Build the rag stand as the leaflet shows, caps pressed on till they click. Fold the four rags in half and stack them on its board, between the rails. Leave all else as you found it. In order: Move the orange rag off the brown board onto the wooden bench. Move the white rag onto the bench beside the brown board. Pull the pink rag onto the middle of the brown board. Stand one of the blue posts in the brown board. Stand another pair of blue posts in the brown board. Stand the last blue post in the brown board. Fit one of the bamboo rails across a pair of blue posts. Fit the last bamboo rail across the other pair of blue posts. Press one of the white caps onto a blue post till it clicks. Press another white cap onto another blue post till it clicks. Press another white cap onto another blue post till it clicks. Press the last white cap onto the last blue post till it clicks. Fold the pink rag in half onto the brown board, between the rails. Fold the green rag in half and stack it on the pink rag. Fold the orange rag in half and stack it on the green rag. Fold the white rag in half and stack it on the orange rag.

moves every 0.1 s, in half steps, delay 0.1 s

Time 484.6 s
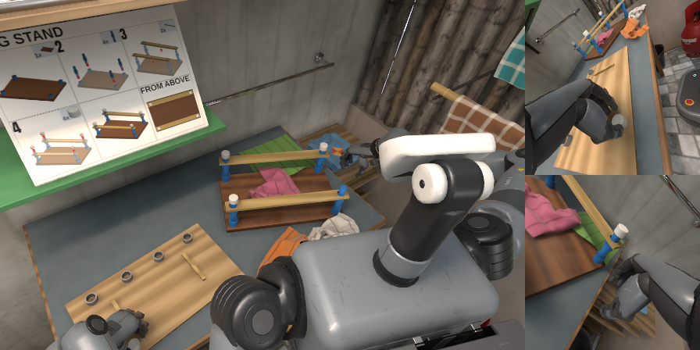C545 R596714472500600500438500578046t517516623i526578624m506578624r485578621e661628389 L437723324502600505459506409032t517477623i526429625m506427624r485427621e494675249

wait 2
L500502500
L500504500500502498500
L502508500
L500510502
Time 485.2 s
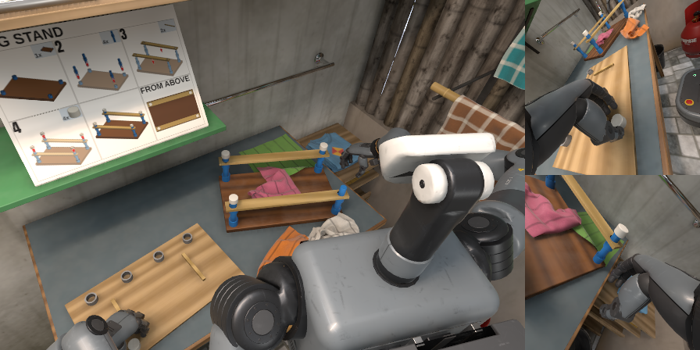C545 R596714472500600500438500578046t517516623i526578624m506578624r485578621e661628389 L437723324503600505459506409036t517479623i526427625m506427624r485427621e493675249

L500510500
L500510500
L500508500498500500500
L500504500
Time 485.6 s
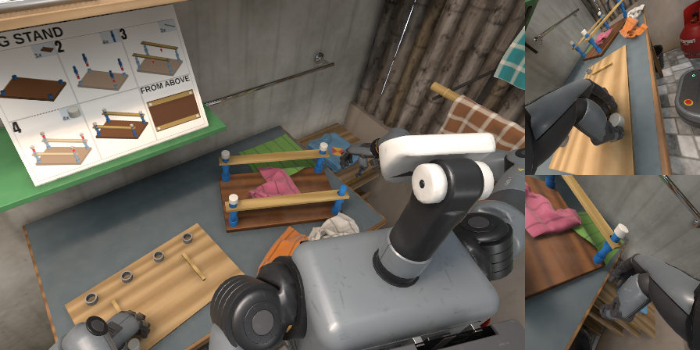C545 R596714472500600500438500578046t517516623i526578624m506578624r485578621e661628389 L437725324503600505459506409036t517479623i526427625m506427624r485427621e493676249

hold
Lr500499500
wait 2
Lt500495500i500505500m500505500r500505500
hold
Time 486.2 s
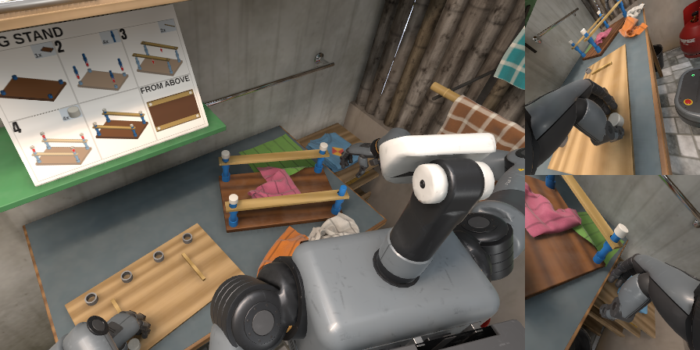C545 R596714472500600500438500578046t517516623i526578624m506578624r485578621e661628389 L437726324503600505459506409034t517478623i526428625m506428625r485427621e493676249

Li500505500m500505500
Lt500496500i500505500m500505500r500505500
Li500505500m500505500r500505500
Lt500499500i500505500m500505500
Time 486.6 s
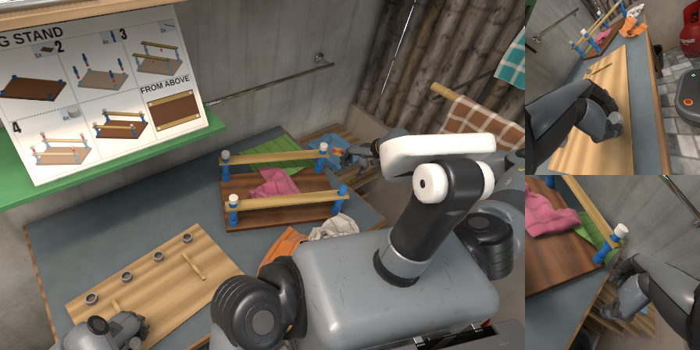C545 R596714472500600500438500578046t517516623i526578624m506578624r485578621e661628389 L437726324503600505459506409024t517474624i525434625m506434625r486432621e493676249

Lt500497499i500502499m500501499r501506500
Lt501485496i499507498m500503498r500505500
Lt502473491i499512496m500506497
Lt503471490i499515495m500508497r500503500
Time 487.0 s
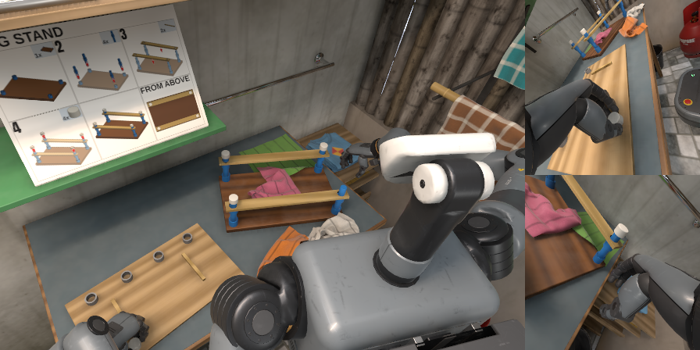C545 R596714472500600500438500578046t517516623i526578624m506578624r485578621e661628389 L437726324503600505459505409020t517472623i525436624m506435624r486438621e493676249

L500502500i499516494m500510496
L500494500m500511496r500502500
L498476502
L489462513500498500500
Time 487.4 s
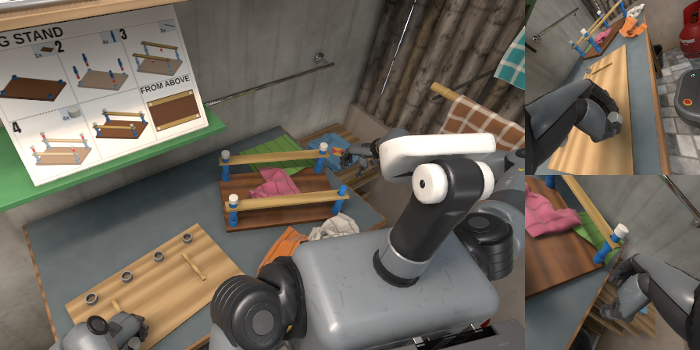C545 R596714472500600500438500578046t517516623i526578624m506578624r485578621e661628389 L437725324503600504459505409018t516470623i525436624m506434624r486441621e493675249

L470460534500494500500
L453468551500490502500
L444480559500486502500
L442486562500486500500
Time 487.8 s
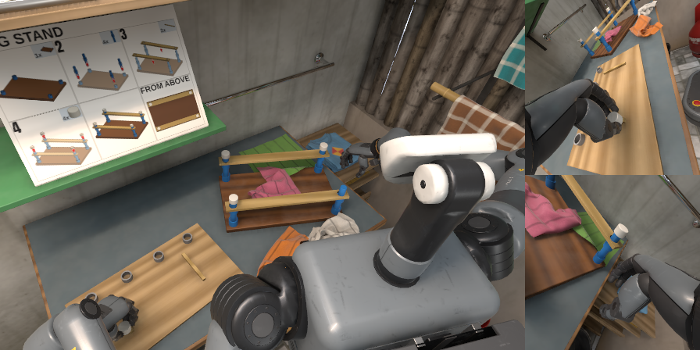C545 R596714472500600500438500578046t517516623i526578624m506578624r485578621e661628389 L430717332502600504464505407018t516470623i525436624m506434624r486441621e485676252

L444488563502486500500
L456486567502486502500
L481486573500486502500t506474490
L509486577498490502500
